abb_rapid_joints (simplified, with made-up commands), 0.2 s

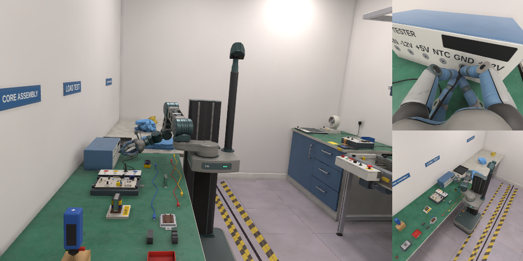R joints 100 65 64 100 -69 11 56, -208 -545 48, 32 -86 -39, -77 0 -64, 4, tips 0 -12 155, 21 0 156, 0 11 156, -7 0 156. Torso joints 575. Base. Camera 1808 -324 607, -97 14 -18, 13 99 6
MoveAbsJ [100.3,65.0,64.0,100.4,-69.1,11.0,56.3], v10, fine, tool0;
g_MoveTo 3.8;
Set_thumb [0.0,-11.6,154.6];
Set_index [20.5,0.0,156.0];
Set_middle [0.0,11.3,156.1];
Set_ring [-6.9,0.0,155.8];
Set_torso [575.3];
Set_base [0.0,0.0,0.0];

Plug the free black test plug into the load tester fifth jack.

MoveAbsJ [100.3,64.9,64.0,100.4,-69.0,11.1,56.4], v10, fine, tool0;
g_MoveTo 24.9;
Set_thumb [0.0,-23.3,157.7];
Set_index [21.3,0.0,157.8];
Set_middle [0.0,21.8,157.6];
Set_ring [-23.8,0.0,157.4];
